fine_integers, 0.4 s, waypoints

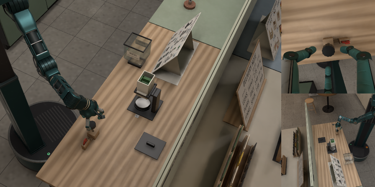R 112 -527 154, 1 -2 -100, -96 27 -2, 76, tips 0 -46 152, 40 23 153, -40 23 152. Base. Camera -347 -1371 1733, 40 42 -81, 77 -64 5
11172,-52708,15411,18953,-25025,332,7609,0,-4620,15243,4021,2321,15252,-4019,2320,15220,0,0,0

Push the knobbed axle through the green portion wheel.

11103,-52891,13688,18959,-25002,410,6702,0,-3987,15246,3621,2022,15252,-3619,2120,15220,1,0,3
